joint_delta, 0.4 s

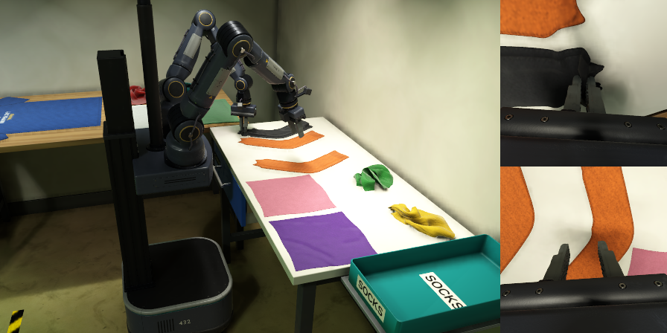R joints -4 27 9 107 -39 35 24, 505 -140 932, 33 9 -94, 25 -97 0, 39. L joints 15 33 14 120 -49 37 -83, 388 228 816, 0 0 -100, -86 52 0, 6. Torso joints 486. Base. Camera -124 -1621 1568, 25 86 -44, 96 -28 1

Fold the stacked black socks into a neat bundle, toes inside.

R500499500500500500500500 L484485522468549583487501 B500500500
